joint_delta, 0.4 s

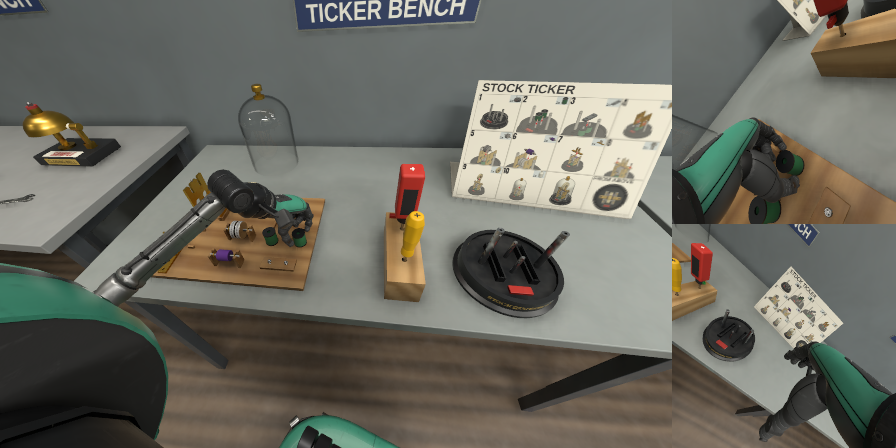R joints 19 73 26 120 88 -93 7, 417 -359 1098, 0 0 -100, 94 35 0, 96, tips 15 -12 123, 21 106 124, 4 106 125, -13 107 122, -28 104 102. L joints 3 50 2 121 47 -70 9, 464 302 838, 0 0 -100, -97 24 0, 27, tips 15 -18 124, 15 -76 125, 6 -44 74, -10 -40 66, -21 -39 60. Torso joints 230. Base. Head 24 38. Camera 139 35 1282, 62 32 -71, 40 -92 -6

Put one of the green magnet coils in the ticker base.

Rt500500500i500500500m500500500 L500500501500500500500492t500495500i500506500m500500500r500500500l500500499
